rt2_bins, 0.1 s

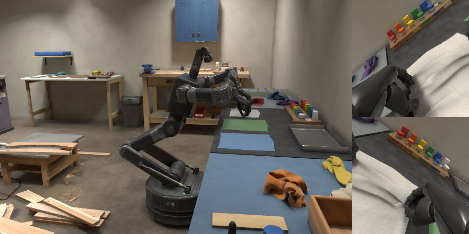R 461 -105 14, 1 9 -100, 100 0 1, 0, tips 16 41 122, 24 56 125, 6 57 124, -10 43 56, -22 41 51. L 461 102 20, 0 -6 -100, -100 0 0, 33, tips 15 -23 124, 24 -71 125, 6 -71 125, -10 -40 66, -21 -39 59. Base. Camera 505 -2024 459, -24 94 -24, 97 25 -2

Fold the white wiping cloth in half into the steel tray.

0 128 128 128 128 128 128 255 128 128 128 128 128 128 128 128 128 128 128 128 128 128 128 128 128 127 128 128 128 167 128 128 128 128 128 128 128 128 128 128 128 128 128 128 128 128 128 128
